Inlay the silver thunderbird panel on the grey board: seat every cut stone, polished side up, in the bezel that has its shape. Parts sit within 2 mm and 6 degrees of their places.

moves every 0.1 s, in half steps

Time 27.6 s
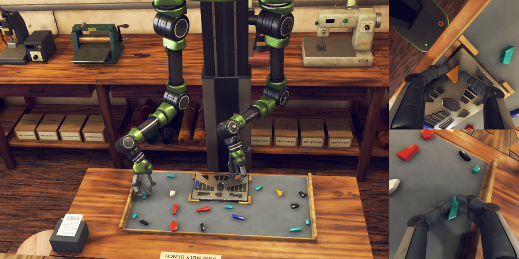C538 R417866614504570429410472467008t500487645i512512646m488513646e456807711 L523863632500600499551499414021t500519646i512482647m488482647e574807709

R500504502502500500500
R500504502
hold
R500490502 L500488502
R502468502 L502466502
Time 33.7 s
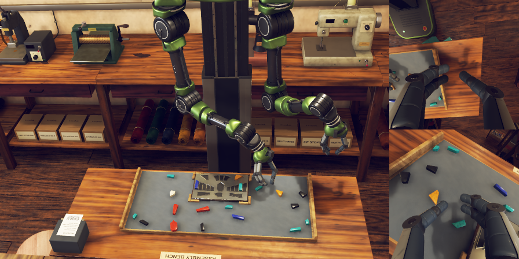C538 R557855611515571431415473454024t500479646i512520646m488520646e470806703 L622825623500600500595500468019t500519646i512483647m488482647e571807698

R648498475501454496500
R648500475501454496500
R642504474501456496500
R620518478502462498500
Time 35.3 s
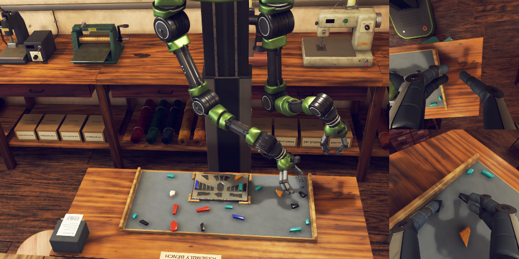C538 R579855600528573437423478441059t500461646i512537646m488537646e490797684 L622825623500600500595500468019t500519646i512483647m488482647e571807698

R355488443512574498500
R349494440511578496500
R348496438511578494500
R346498439509580494500
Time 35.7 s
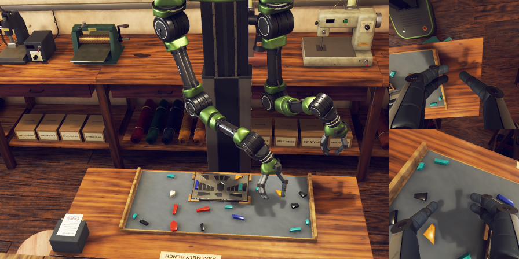C538 R555854590502577436404483477060t500460646i512538646m488538646e482800687 L622825623500600500595500468019t500519646i512483647m488482647e571807698

R346496437509580492500
R346498437508580490500
R349502440506578491500
R371520448504566491500
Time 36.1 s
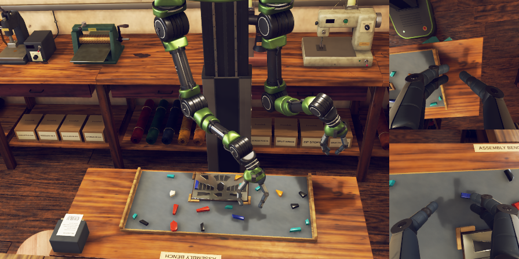C538 R529854580479581445403488519061t500460646i512538646m488538646e477801687 L622825623500600500595500468019t500519646i512483647m488482647e571807698

R399536460503552493500
R437534477501532496500
R468520490
hold
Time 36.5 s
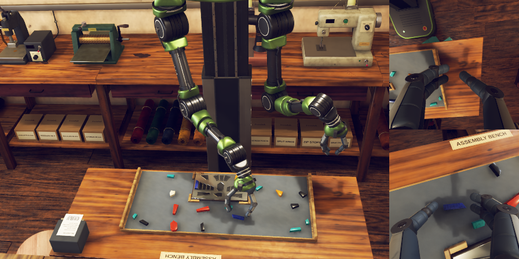C538 R519859575472582450407491536061t500460646i512538646m488538646e476801685 L622825623500600500595500468019t500519646i512483647m488482647e571807698

hold
hold
hold
R498510502
R497522505500500502500
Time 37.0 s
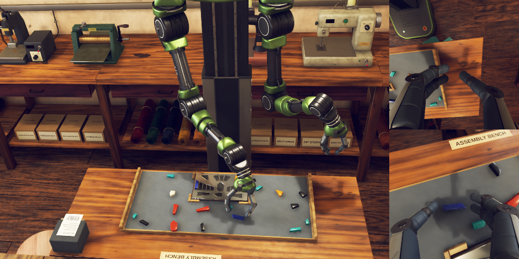C538 R519860575472582450407490537061t500460646i512538646m488538646e476801684 L622825623500600500595500468019t500519646i512483647m488482647e571807698

R497532505
R496534503t500504500i500496500m500496500
R498528502t500505500i500495500m500495500
R498520502t500505500
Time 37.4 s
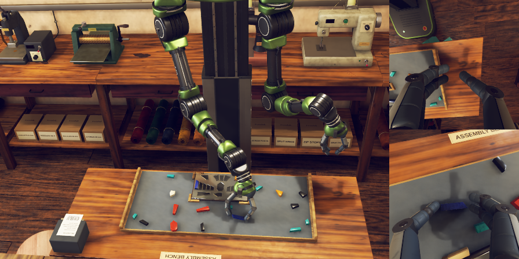C538 R519865576471582450408489537054t500464646i512535646m488535646e476800684 L622825623500600500595500468019t500519646i512483647m488482647e571807698

Rt500501500i500499500m500499500
Rt500504500i500497500m500497500
hold
hold
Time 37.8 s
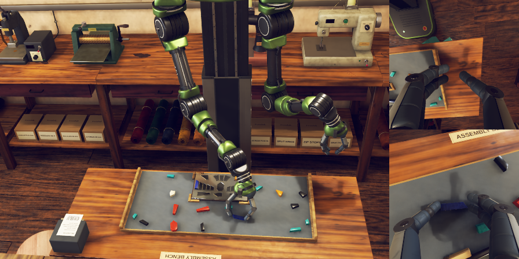C538 R519866575472581449407490537050t500466646i512532646m488534647e476800683 L622825623500600500595500468019t500519646i512483647m488482647e571807698

Ri500498500m500497500
Rt500504500m500496500
hold
Ri500499500
R494494503t500504499
R496470503502498502500
R498440502505482505500
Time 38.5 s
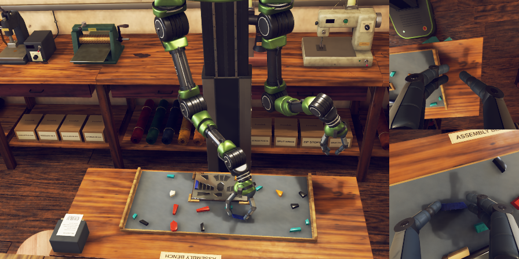C538 R519864575471582450407490536048t500467645i512531647m488534647e476801684 L622825623500600500595500468019t500519646i512483647m488482647e571807698

R508412501510454508500
R508416511515424514500
R507440527519400513500
R503468540518386509500i500499500m500495499
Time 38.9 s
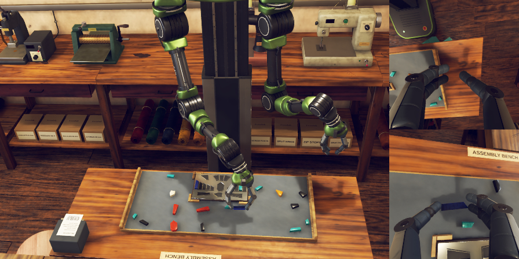C538 R520852578486584448402481495048t500467645i512530647m488534647e474801684 L622825623500600500595500468019t500519646i512483647m488482647e571807698

R500486545514378501500
R500496543509376496500
R501500538504376489500
R503502536501378486500
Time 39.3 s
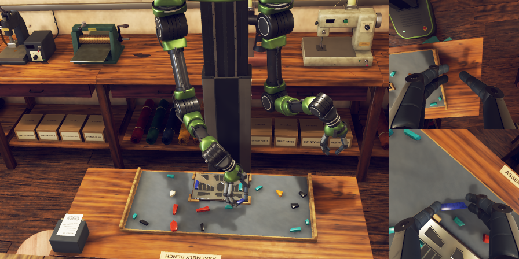C538 R521852584522587455427483433048t500467645i512530647m488534647e470800681 L622825623500600500595500468019t500519646i512483647m488482647e571807698

R502502532499378482500
R505502530494378481500
R507502525492378479500
R510502523487380482500
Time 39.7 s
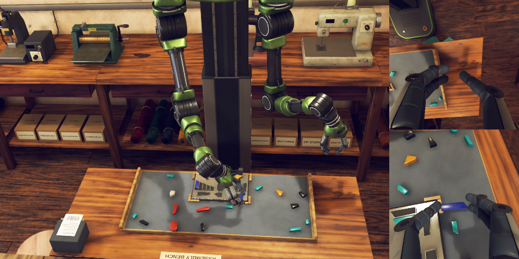C538 R523853589554581478484485402048t500467645i512530647m488534647e470795669 L622825623500600500595500468019t500519646i512483647m488482647e571807698

R515500518481380483500
R518500519479380488500
R517498525483380495500
R511496537485378505500
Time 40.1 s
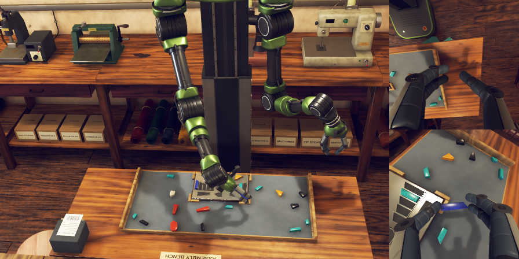C538 R526853592563577510546474415048t500467645i512530647m488534647e475783654 L622825623500600500595500468019t500519646i512483647m488482647e571807698

R503496548488378512500
R498496557489378516500
R495498564491378518500
R497500562491378518500
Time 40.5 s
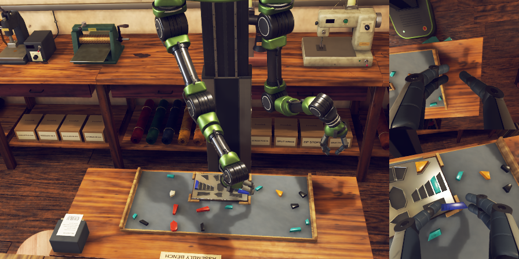C538 R526853601538583541591475465048t500467645i512530647m488534647e486774647 L622825623500600500595500468019t500519646i512483647m488482647e571807698

R500500555491378518500
R505502548493378518500
R510502541495378515500
R513502536497378515500
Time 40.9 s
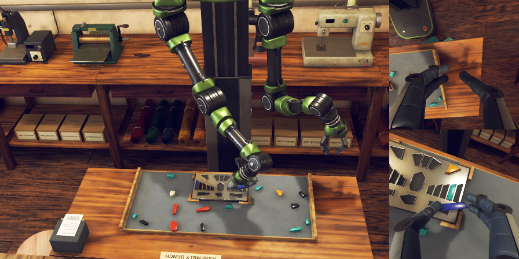C538 R526854609498587550593484532048t500467645i512530647m488534647e497775654 L622825623500600500595500468019t500519646i512483647m488482647e571807698

R516502534500378512500
R518504533501378514500
R518506533501378514500
R516512534501386514500
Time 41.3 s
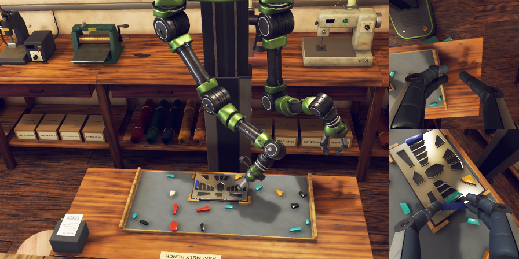C538 R529855613461585536553489584048t500467645i512530647m488534647e502782667 L622825623500600500595500468019t500519646i512483647m488482647e571807698

R510516535503400514500
R505516530502424512500
R499510518501454508500
hold
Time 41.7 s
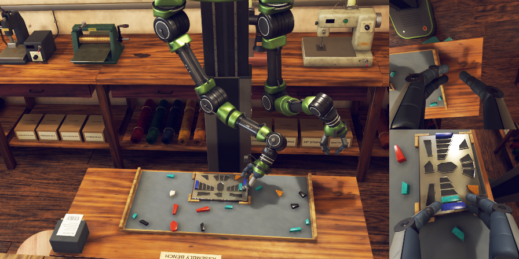C538 R529857617445582517517490598048t500467645i512530647m488534647e499791679 L622825623500600500595500468019t500519646i512483647m488482647e571807698

hold
R498500502
hold
hold
hold
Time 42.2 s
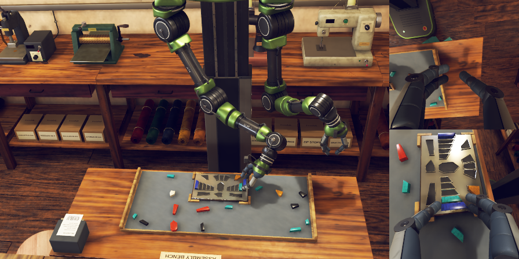C538 R529858617445582517515490598048t500467645i512530647m488534647e499791680 L622825623500600500595500468019t500519646i512483647m488482647e571807698

R499498504
R497498505
hold
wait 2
R498506500
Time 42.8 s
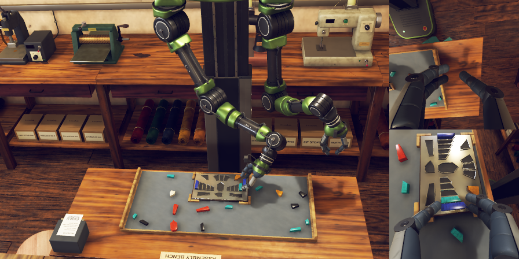C538 R529858617445582517515490598048t500467645i512530647m488534647e498792680 L622825623500600500595500468019t500519646i512483647m488482647e571807698

R498516500498500498500
R498522500
R498524500t500502500m500496499
R498520500t500501500m500499500
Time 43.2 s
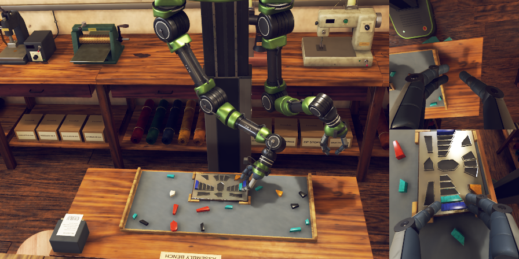C538 R529861617445582516515491598048t500467645i512530647m488534647e499791680 L622825623500600500595500468019t500519646i512483647m488482647e571807698

R498514502t500499500i500501500m500501500
Rt500498500i500503500m500502500
R498502502t500496500i500504500m500503500
Rt500496500i500504500m500504500
